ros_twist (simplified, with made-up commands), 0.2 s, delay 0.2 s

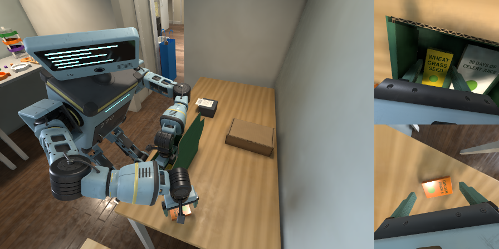R 634 -233 62, 0 1 -100, -74 -67 0, 107. L 472 -68 21, 0 -1 -100, 1 100 -1, 67. Base. Camera 778 -485 780, -32 67 -67, 90 43 1

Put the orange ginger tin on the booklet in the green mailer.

right_twist: {linear: {x: -0.008, y: 0.011, z: -0.026}, angular: {x: 0.00, y: 0.00, z: 0.00}}
right_gripper: {position: 0.107}
left_twist: {linear: {x: 0.000, y: 0.000, z: 0.049}, angular: {x: 0.00, y: 0.00, z: 0.00}}
left_gripper: {position: 0.067}
cmd_vel: {linear: {x: 0.000, y: 0.000}, angular: {z: 0.00}}
